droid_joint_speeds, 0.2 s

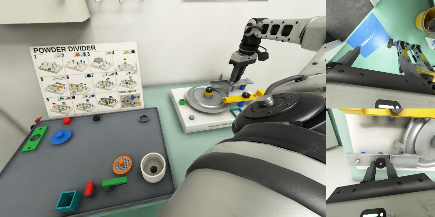R joints 43 108 -58 67 -72 83 -17, 219 -703 119, 0 0 -100, 37 93 0, 28. L joints 73 117 -53 128 -71 101 -165, 215 440 197, 0 0 -100, 0 -100 0, 110. Torso joints 441. Base. Head -47 42. Camera 97 -61 421, 51 -55 -67, -73 -68 0

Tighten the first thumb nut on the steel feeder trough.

[-0.20, 0.04, 0.07, 0.00, 0.12, -0.08, 1.93, 0.86, 0.00, 0.00, 0.00, 0.00, 0.00, 0.00, 0.00, 0.00, 0.000, 0.000, 0.000, 0.00, 0.00, 0.00]
